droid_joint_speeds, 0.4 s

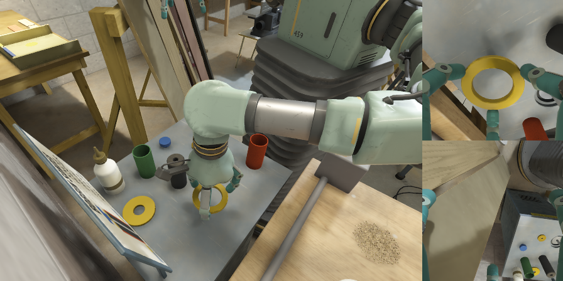R joints -9 135 11 118 -74 83 95, 358 -362 306, 0 0 -100, 0 100 0, 142, tips 0 -82 147, 71 41 147, -71 41 147. L joints 91 37 -99 89 -120 99 -46, 547 215 89, 0 1 -100, 37 -93 -1, 76, tips 0 46 146, 40 -23 146, -40 -23 146. Torso joints 262. Base. Camera 677 446 523, -35 -62 -71, -88 48 1

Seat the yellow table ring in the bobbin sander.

[0.00, 0.00, 0.00, 0.00, 0.00, 0.00, 0.00, 0.00, 0.000, 0.000, 0.000, 0.000, 0.000, 0.000, 0.000, 0.000, 0.000, 0.04, -0.21, 0.19, 0.48, -0.08, 0.29, 1.06, 0.57, 0.000, 0.000, 0.000, 0.000, 0.000, 0.000, 0.000, 0.000, 0.000, 0.000, 0.000, 0.000, 0.000]
